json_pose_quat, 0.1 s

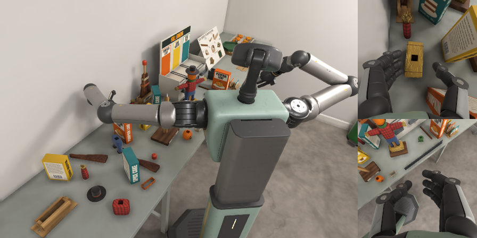R 450 -229 383, 56 26 -79, 36 -93 -5, 22, tips 0 -21 145, 23 19 146, 0 19 146, -23 19 146. L 571 561 105, 47 -51 -72, -68 -73 6, 65, tips 0 43 145, 23 -40 147, 0 -40 147, -23 -40 147. Base. Camera -716 385 1095, 76 -12 -63, -11 -99 6
{"right": {"position": [0.450, -0.229, 0.383], "rotation": [0.081, -0.931, -0.167, -0.315], "gripper": 0.022, "thumb": [0.000, -0.021, 0.145], "index": [0.023, 0.019, 0.146], "middle": [0.000, 0.019, 0.146], "ring": [-0.023, 0.019, 0.146]}, "left": {"position": [0.571, 0.561, 0.105], "rotation": [0.165, 0.867, -0.331, 0.334], "gripper": 0.065, "thumb": [0.000, 0.043, 0.145], "index": [0.023, -0.040, 0.147], "middle": [0.000, -0.040, 0.147], "ring": [-0.023, -0.040, 0.147]}, "base": [0.000, 0.000, 0.000]}

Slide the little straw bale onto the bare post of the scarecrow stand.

{"right": {"gripper": 0.023}, "left": {"position": [0.573, 0.560, 0.101], "rotation": [0.164, 0.865, -0.335, 0.334]}}
